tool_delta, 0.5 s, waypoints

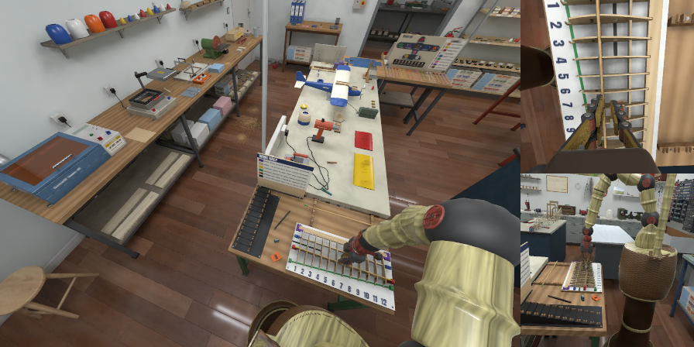R 411 956 223, 0 100 0, 33 0 94, 14. Base. Camera 1041, 0 78 62, 100 0 0

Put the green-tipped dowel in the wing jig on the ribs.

R501702493500500500503 B500500500
